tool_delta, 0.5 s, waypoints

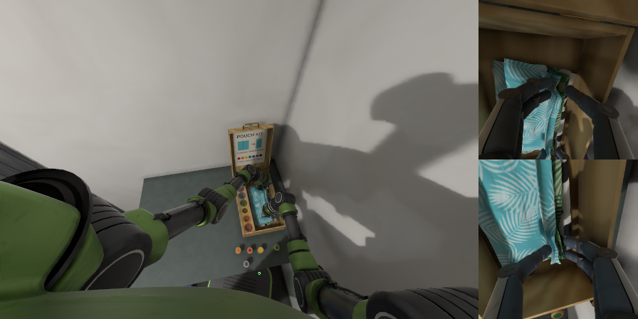R 186 966 285, 20 98 3, 97 -20 16, 19, tips 0 -19 145, 12 17 147, -12 17 147. L 156 966 466, 20 98 3, 97 -20 16, 19, tips 0 18 145, 12 -17 146, -12 -18 147. Base. Camera 1016, 0 82 58, 100 0 0

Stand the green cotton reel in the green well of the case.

R500504433507500500499t500500500i500500500m500500500 L499503431508500500499t500500500i500500500m500500500 B500500500
